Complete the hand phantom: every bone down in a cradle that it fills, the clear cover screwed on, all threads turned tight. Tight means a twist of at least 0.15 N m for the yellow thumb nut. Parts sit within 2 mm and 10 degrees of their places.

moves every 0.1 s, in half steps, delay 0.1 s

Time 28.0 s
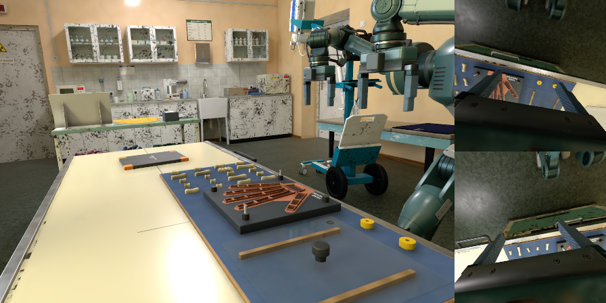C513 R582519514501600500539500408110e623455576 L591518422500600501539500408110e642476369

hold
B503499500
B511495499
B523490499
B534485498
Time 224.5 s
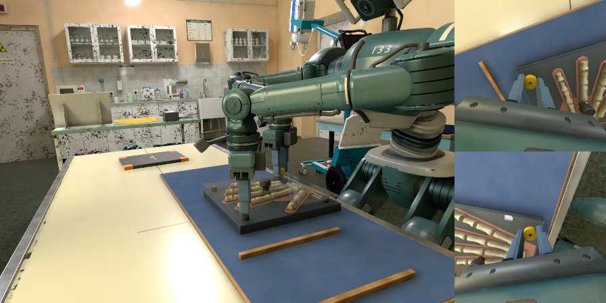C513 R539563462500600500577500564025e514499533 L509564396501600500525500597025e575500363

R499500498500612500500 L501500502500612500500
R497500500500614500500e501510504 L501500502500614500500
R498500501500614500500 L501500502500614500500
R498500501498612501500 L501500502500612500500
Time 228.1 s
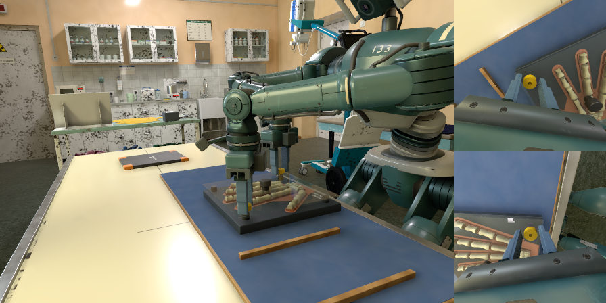C513 R539563462500600500564500577034e514498532 L509565396500600501508499600034e575500363

R500500500500394500500 L500500500500394500500
R500500500500394500500 L500500500500394500500
R500500500500394500500 L500500500500394500500
R500500500500394500500 L500500500500394500500
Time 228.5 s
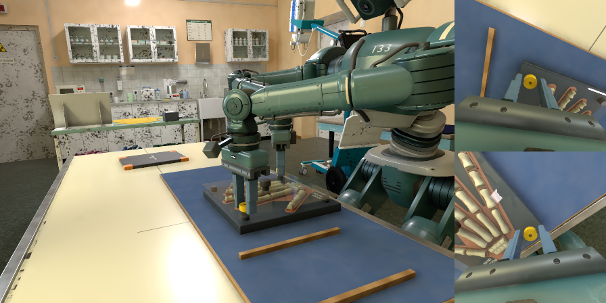C513 R539563462500600500499500600034e514497532 L509565396500600501441499581034e575500363

R500500500500398500500e499488498 L500500500500398500500
R500500500500416500500 L500500500500416500500
R500500500500442500483 L500500500500442500483
R500500500500490500500 L500500500500490500500
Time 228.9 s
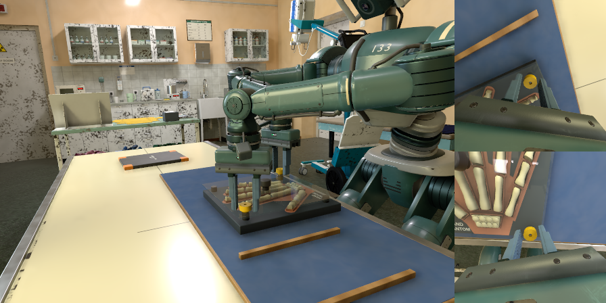C513 R539563462500600500432500574034e513495531 L509565396500600500402500521034e576501363

R500498500500536500500 L500500500500536500500
R500500500500572500500 L500500500500572500500
R500500500500594500500e500502503 L500500500500594500500
R500500500500602500500 L500500500500602500500
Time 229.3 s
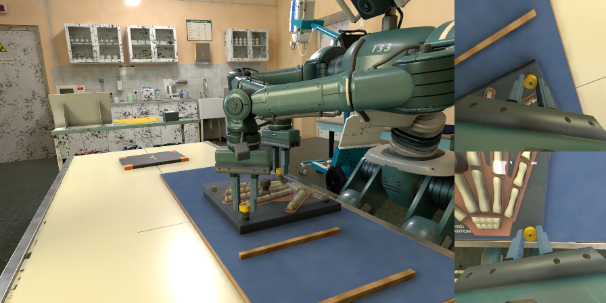C513 R539563462500600500447500585025e513496532 L509565396500600501408500539025e576501363

R500500500500604500500 L500500500500604500500
R500500500500604500500 L500500500500604500500
R500500500500604500500 L500500500500604500500
R500500500500606500500 L498500501500606500500
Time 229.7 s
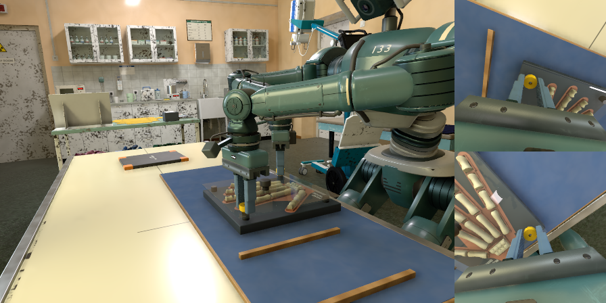C513 R539563462500600500522500598025e514497532 L509565396500600501461499592025e576501363

R500500500500606500500e501506502 L498500501500606500500
R499500498500604500500 L498500501500604500500
R499500498500604500500 L501500502500604500500
R499500498500604500500 L501500502500604500500
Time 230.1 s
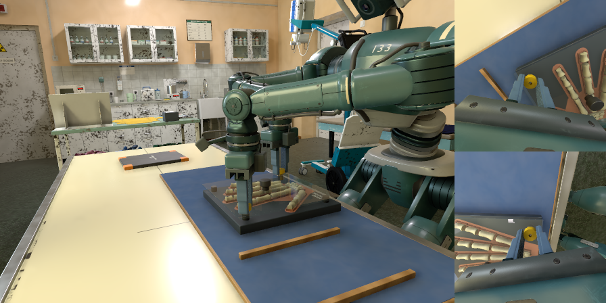C513 R539563462500600500590500544025e514500533 L509565396501600501547499588025e575500363

R499500498500604500500e502510499 L501500502500606500500
R499500498500606500500 L501500502500606500500
R499500498500606500500 L501500502500604500500
R499500498500604500500 L501500502500604500500
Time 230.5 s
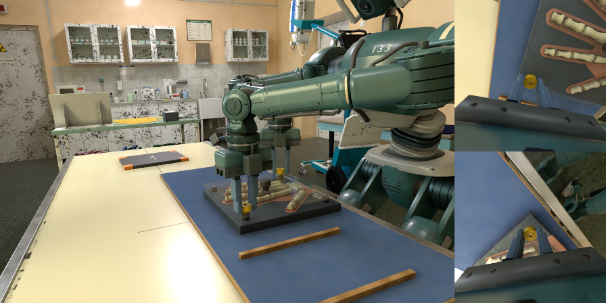C513 R539563462500600500597500476025e514502533 L509565396501600500593499537025e575500363

R497500500500604500500e501508502 L501500502500606500500
R497500500500606500500 L501500502500606500500
R497500500500600500500 L501500502500600500500e503490498
R497500500500572500500 L501500502500572500500
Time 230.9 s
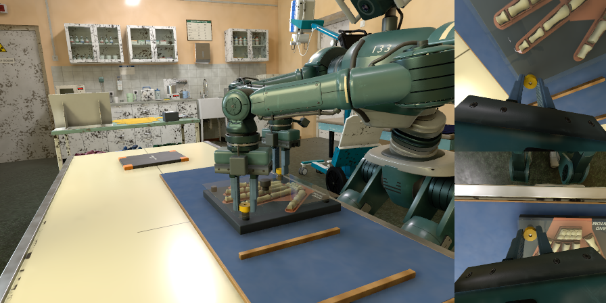C513 R539563462500600500551500414025e515505534 L509565396501600500592499460025e575500363

R497500500500544500500 L501500502500544500500
R498500501500530500500 L501500502500530500500
R500500500500524500500 L501500502500524500500
R500500500501514502500 L503500500500516500500
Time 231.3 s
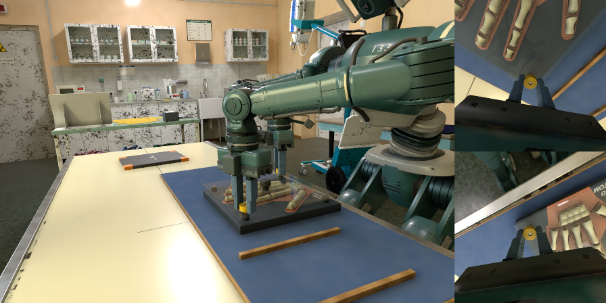C513 R539563462500600500513499401025e515506534 L509565396500600500569500427025e575498363

hold
R500500500500502500500 L500500500
hold
R500500500500504500500 L500500500500502500500
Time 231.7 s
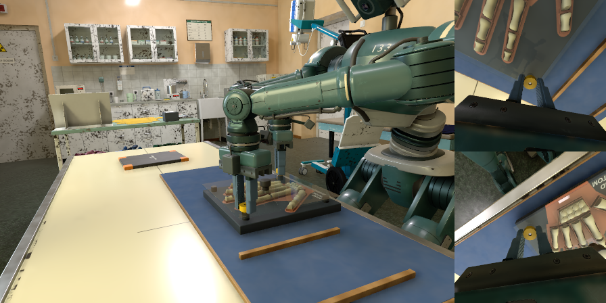C513 R539563462500600500507500400024e515507534 L509565396500600500563500423025e575498363

R501500502500516500500 L500500500500514500500
R501500502500528500500 L500500500500528500500
R500500500500530500500 L500500500500530500500
R500500500500526500500 L500500500500524500500
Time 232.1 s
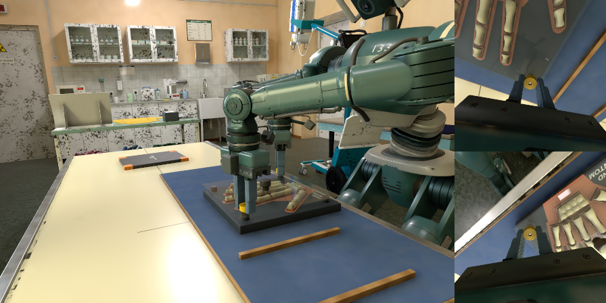C513 R539563462500600500491500400024e515508534 L509565396500600500551500414025e575498363

R500500500500520500500 L500500500500520500500
R500500500500518500500 L500500500500518500500
L500500500500512500500
hold
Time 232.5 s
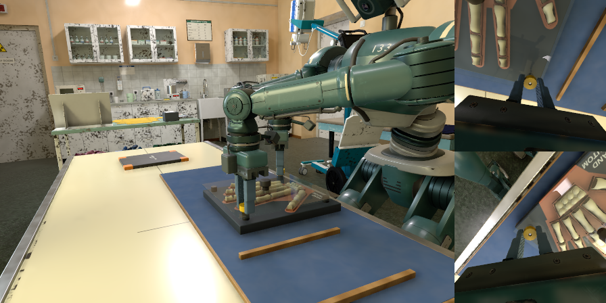C513 R539563462500600500480500402024e515508534 L509565396500600500541500409025e575498363

hold
R500500500500502500516 L500500500500502500516
hold
hold
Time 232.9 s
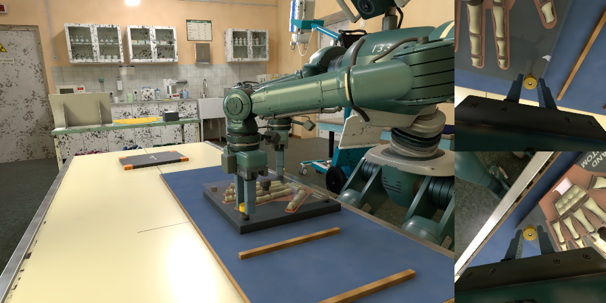C513 R539563462500600500480500402033e515508534 L509565396500600500540500408034e575498363

hold
R500498500
R500494500 L500494500
R500488500 L500486500
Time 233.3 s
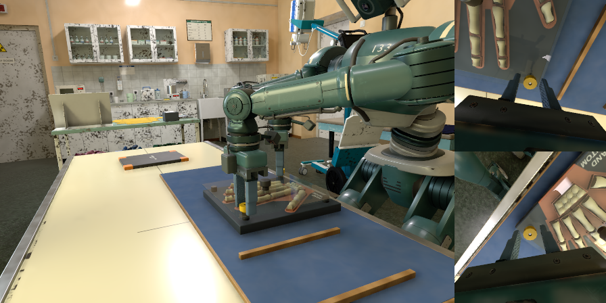C513 R539563462500600500479500402040e515508534 L509565396500600500540500408041e575498363

R500472503 L503464498
R498452507500500500510e495470506 L511442494500500500510
R488430521e497456522 L529420486
R479416538e502450543 L552408476
